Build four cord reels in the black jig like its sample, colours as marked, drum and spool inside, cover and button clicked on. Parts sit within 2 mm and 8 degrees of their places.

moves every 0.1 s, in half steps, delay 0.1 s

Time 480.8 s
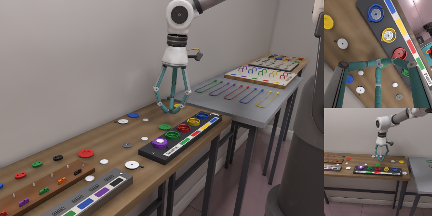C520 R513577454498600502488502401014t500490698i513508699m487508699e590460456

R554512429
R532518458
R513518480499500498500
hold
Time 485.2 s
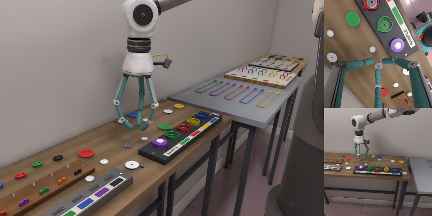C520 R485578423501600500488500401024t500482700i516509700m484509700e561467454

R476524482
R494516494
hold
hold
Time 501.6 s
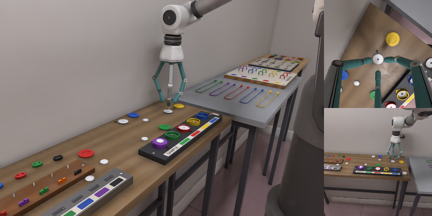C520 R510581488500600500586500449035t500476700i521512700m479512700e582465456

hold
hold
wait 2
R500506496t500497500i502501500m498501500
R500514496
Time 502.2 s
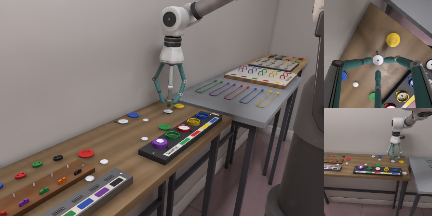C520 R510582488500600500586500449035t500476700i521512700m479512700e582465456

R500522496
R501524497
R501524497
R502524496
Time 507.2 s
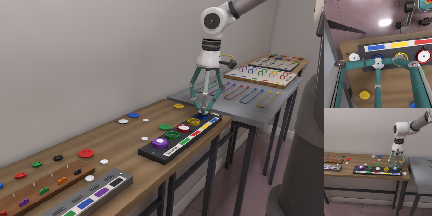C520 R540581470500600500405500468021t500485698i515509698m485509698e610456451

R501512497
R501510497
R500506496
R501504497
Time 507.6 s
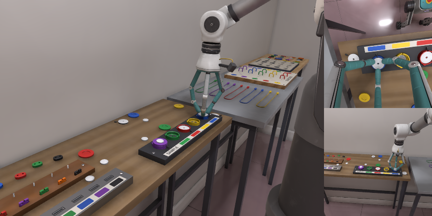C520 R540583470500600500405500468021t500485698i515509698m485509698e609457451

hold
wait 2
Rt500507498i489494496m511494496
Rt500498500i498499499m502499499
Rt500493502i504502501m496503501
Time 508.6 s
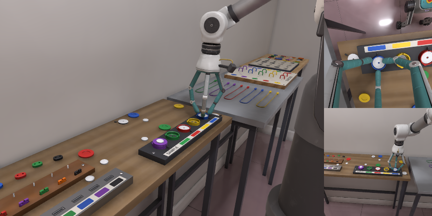C520 R540584471500600500405500468032t500476700i517510698m480512699e609457451

R500496496t500501500
R501486494500498500500t500502500i507504502m501499500
R503476498503492501500i507504502m501499499
R514464517512472504500i507504502
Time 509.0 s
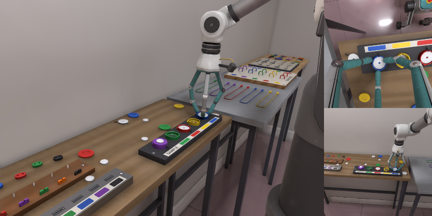C520 R540583470500600500406500467036t500476700i522513700m479512700e609457451

R526458540520450506500i498499500
R540466562526434507500i496498499
R548482571529426505500
R547506569531428504500i498499499
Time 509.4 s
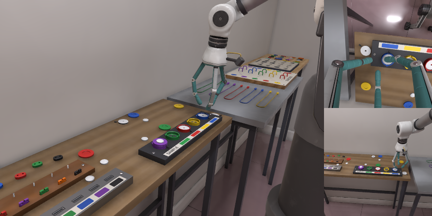C520 R544578478495599510418502443035t500477700i522513700m480511699e616453449

R540522562532434501500
R528528539523454499500
R515526519
hold
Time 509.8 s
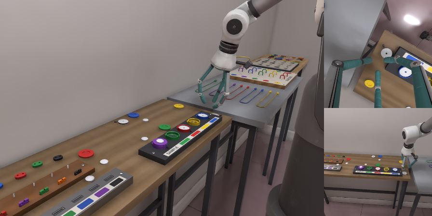C520 R550581489489597523442512420034t500477700i520512699m480511699e620451447

hold
hold
R500498496
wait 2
R500506496t500502500i498499500m502499500
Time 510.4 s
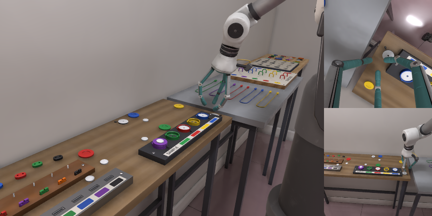C520 R550583489489597524443513419034t500477700i520512699m480511699e620452447

R500514496t500509497i489493497m510494497
R500522496t500503499i497498499m502499499
R501524497t500498501i502501501m498501501
R501520497m495503502
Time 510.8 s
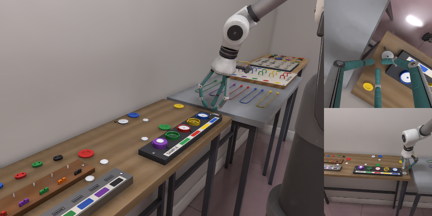C520 R550585489489597523443513419020t500483698i514508698m486508697e619453448

R500514496
R497508502
R494504509
R488502515i503502501e479508509
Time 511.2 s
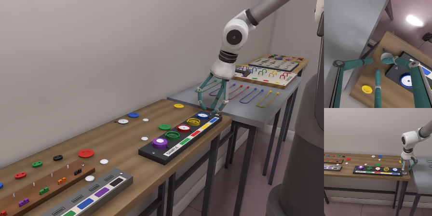C520 R550587489489597524443513419028t500479700i516509698m481510699e617454448

R486502519i505503502
R486500519
R488500518i506504503
R492490510i507505503
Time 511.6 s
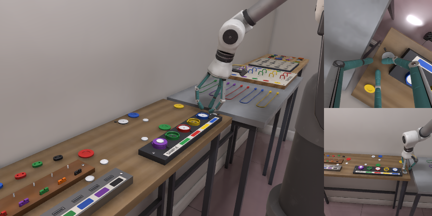C520 R548588493489597523443513419027t500479700i515508698m481510699e615455450

R496482505i507505503
Ri506504502
hold
R500492496i498498499
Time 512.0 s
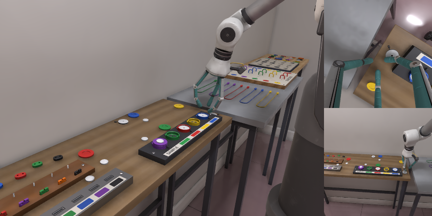C520 R547586494489597523443513419033t500479700i522513701m481510699e614455450

Ri496498499
Ri497498499
hold
hold
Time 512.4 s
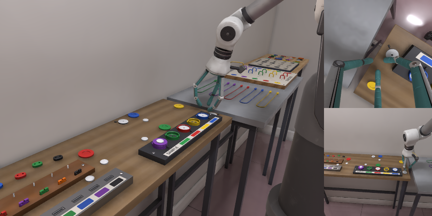C520 R547586494489597524443513419030t500479700i519511700m481510699e615454450

R501482497494498499500t500497500i502501500m498501501
R501466497490496495500t500494500i504502500m495503501
R503450493482494490500m496503500
R506448484474492486500
R511470476470492484500
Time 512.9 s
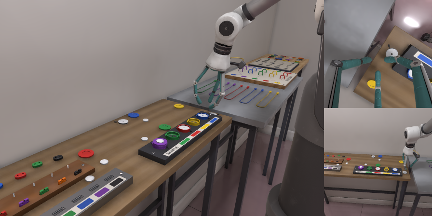C520 R547582494491598519445511417040t500473700i522513700m478513700e615453449

R514496470469492485500
R511516476476494489500
R505520485487496494500
R505514492
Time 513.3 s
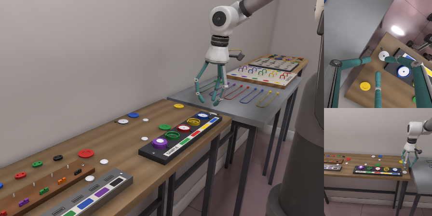C520 R549580490498600502449501414041t500473700i523513700m477514700e613454450

R501506494
hold
hold
hold
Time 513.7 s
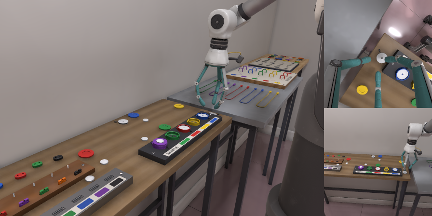C520 R550582489500600500450500414041t500473700i523513700m477514700e612455451

R500482496507502503500t500498500i503501500m497501500
R501470497513504506500
R496466505521506510500m498501500
R493476512528508513500
R492496513529508515500
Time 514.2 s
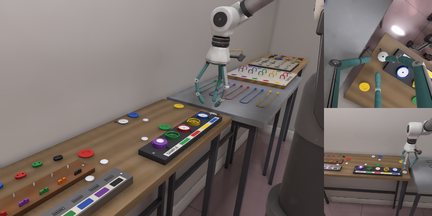C520 R550579490497600506448504414046t500471700i526514700m474515700e615453450

R492514510529508515500
R495522503520506513500
R497522499
R498514497
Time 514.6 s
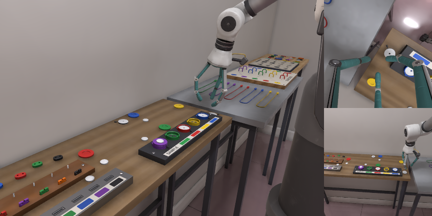C520 R548580493490597521444512418046t500471700i526514700m474515700e618452448

hold
hold
hold
hold
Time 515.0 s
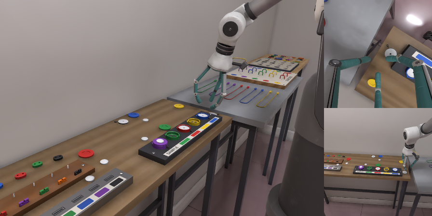C520 R547582493488597523443513419046t500471700i526514700m474515700e618452448

hold
R502506496
R502514496
R501522494
R500522496
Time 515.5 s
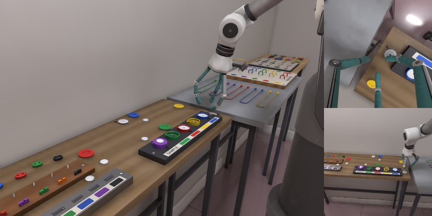C520 R548584493488597523443512419046t500471700i526514700m474515700e617453449

R501520497
R501514497
R497508502
R493504507i502502501
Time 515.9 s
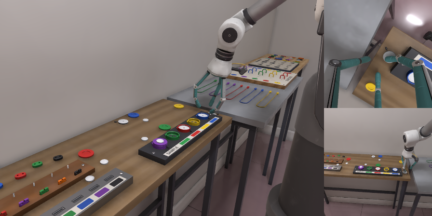C520 R548587493488597523443512419044t500471700i523513699m474515700e615455449

R488502515
R488500515
R492492510i505504502
R498484504i506504502
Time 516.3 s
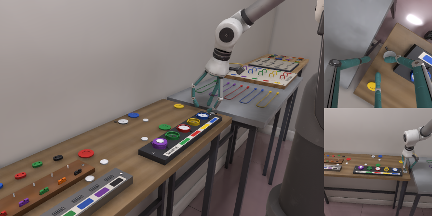C520 R546587496488597523443512419044t500471700i522513698m474515700e614456450

R499482498502500499500i506504502
hold
Ri499499499
Ri497498499
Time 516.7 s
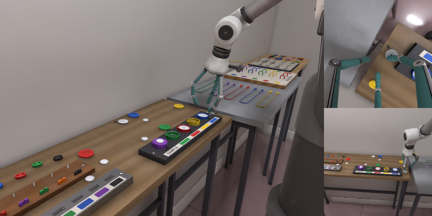C520 R546585496489597523443513419048t500471700i528517701m474515700e614455450

R501496497
hold
R501488497497500499500t500502499i498499499m502499499
R501474497493498497500t500508498i491495498m509495498
R502460492486496493500t500502500i498499500m502499500
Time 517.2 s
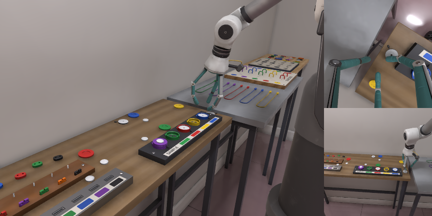C520 R546584496489597523443513419043t500472699i524514699m476514699e614455450

R508450483478494488500t500505499i494496499m506497499
R512462471471492485500t500497501i503501501m497502501
R517488463467490483500
R513510465472490487500i504502501
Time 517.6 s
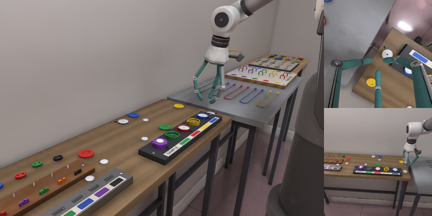C520 R548578493495599510447506416036t500475699i521512699m479512699e615453450

R508520476482494490500e473512510
R506518487
hold
hold
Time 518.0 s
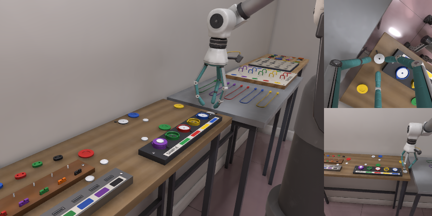C520 R549582489500600500450500413040t500473699i523513699m477513699e611455451

hold
hold
R503502493
R505506490
R505516490
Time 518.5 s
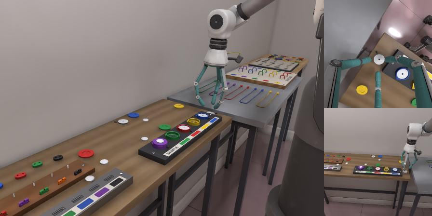C520 R549582489500600500450500414040t500473699i523513699m477513699e611455451

R503526491
R501532494
R500532496
R500524496
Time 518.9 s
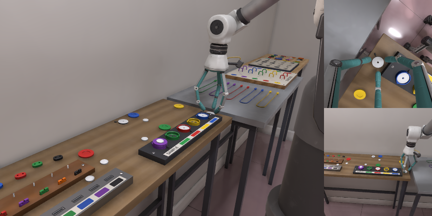C520 R550587488500600500450500414040t500473699i523513699m477513699e610457451

R502516496
hold
hold
hold
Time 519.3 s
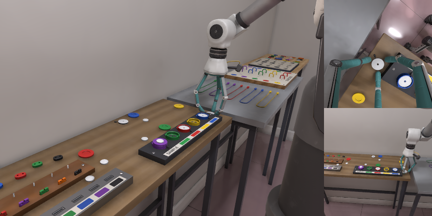C520 R550590488500600500450500414040t500473699i523513699m477514699e608458452

Rt500505500i496498500m504498500
hold
Rt500505500m504497500
Rt500505500i496498500m503497500
R500500496t500505500i496498500m503497500
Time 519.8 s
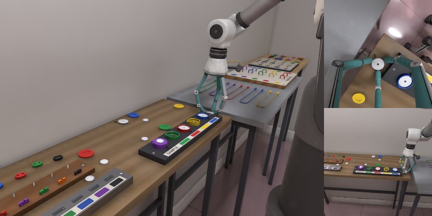C520 R550590488500600500450500414032t500478700i520512699m481512699e608458452

Rt500500499i496498500m499500500
Rt500505498i494496498m506496498
Rt500508498i492495497m509495497
hold
R500494496
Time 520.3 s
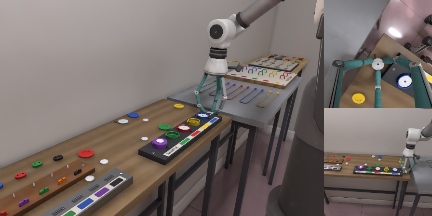C520 R550590488500600500450500414029t500480699i518510699m482511699e608458452

R500488496t500506498
R500482496
R501472497500502500500t500504499i494497498m506496498
R500458496500510500500t500505499i492496498m508495498
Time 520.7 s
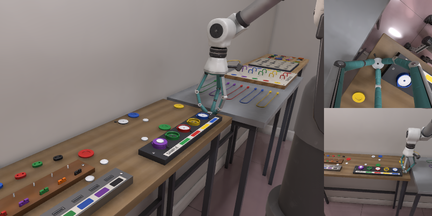C520 R550589488500600500450500414021t500484698i515508698m485509698e609458452

R491446482500524500500t500507498i491495497m509494497
R476438459500546500500t500508498i490494497m511494497
R461444432500564500500t500509497i488493496m512493496
R446462409500578500500t500510497i487493495m513492495
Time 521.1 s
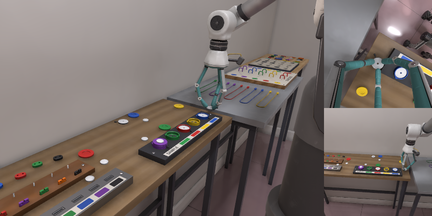C520 R549581486500600500440500420021t500484698i515508698m485509698e612455451

R438482393500582500500t500511496i485492494m515491494
R432492387500584500500t500512496i484491494m516490494
R432498392500582500500
R441506402500574500500
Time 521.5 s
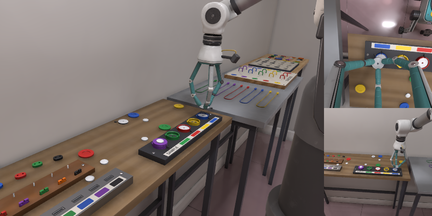C520 R539577470500600500411500453021t500484698i515509698m485509698e611454451

R457512426498558501500
R475518454498536501500e476512506
R490516478e482504505
Re489502502
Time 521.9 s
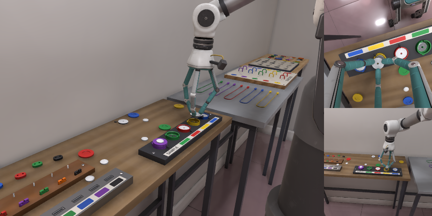C520 R531579457500600500401500487021t500484698i515509698m485509699e606457453

R501504497
R501500497
hold
hold
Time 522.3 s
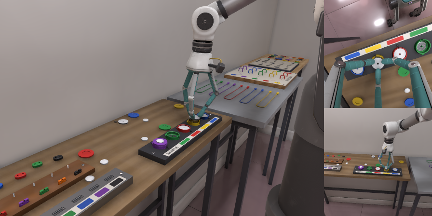C520 R531581456500600500401500490021t500484698i515509698m485509699e604457453

R499502498
R499506498
R499510498
R501512497
R501510497
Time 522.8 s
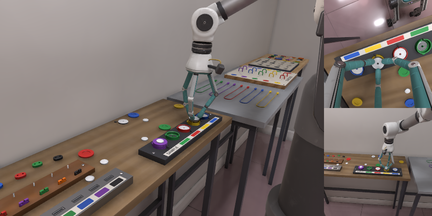C520 R530582457500600500401500490021t500484698i515509698m485509699e604458453

R502508496
R501504497
hold
hold
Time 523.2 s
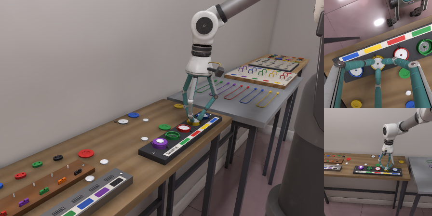C520 R531584457500600500401500489021t500484698i515509698m485509698e603458453

Ri485491494m516491494
Rt500507498i489494496m511493496
Rt500499500i498499499m502499499
Rt500493501i505503501m495502501
Rt500493501i506504501m494503501
Rt500492502i507504502m493504502
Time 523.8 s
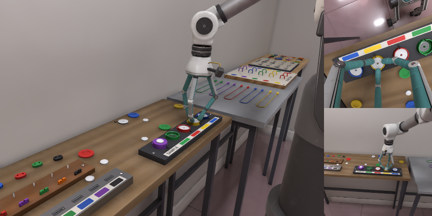C520 R530584457500600500401500489022t500483698i515508698m485508698e603459453

R502498496m494504501
R501486497500498500500t500499500i500500501m499501500
R495474496503494501500t500501500i499500500
R473462499504476502500
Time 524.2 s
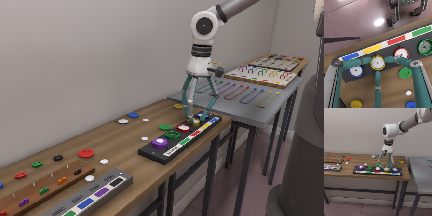C520 R531583457500600500401500489037t500475700i522512700m478513699e603458453

R445458500506456506500t500501500m501499500
R408466502508436509500
R383480504511422510500
R367492505515414509500e413518516
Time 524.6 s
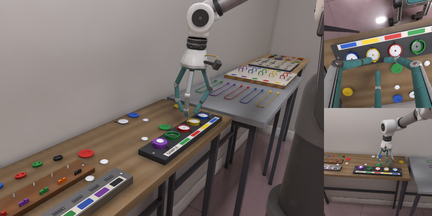C520 R523578457497600502405498470035t500476700i520512700m479512699e601458454

R360496505517412508500e404518514
R357496504520410509500e399518510
R360496505522410507500e401520505
R358496506523410506500e400518500
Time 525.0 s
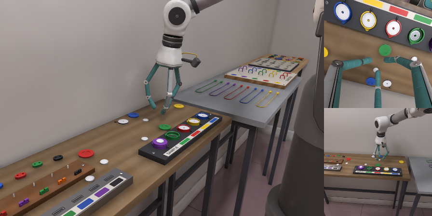C520 R500577459490599507431498428035t500476700i520512700m480512699e585461457

R362500504525414505500e400518496
R381512503524422504500e409518492
R408524502521436503500
R445528500513458501500
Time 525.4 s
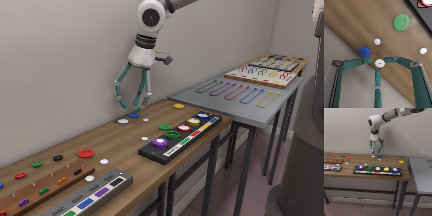C520 R477578461482598513473507404035t500476700i520512700m480512699e568464456

R476526499
hold
R499506498501498502500
hold
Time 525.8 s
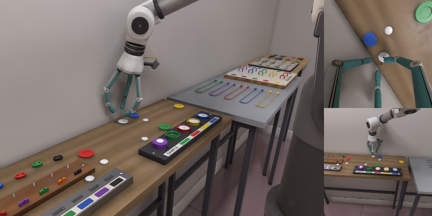C520 R470582461479597514491513401035t500476700i520512700m480512699e562466455

hold
hold
R501506494t500503499i496498499m503499499
R501514494t500510497i488493496m511494496
R501522494t500503499i496497499m503498499
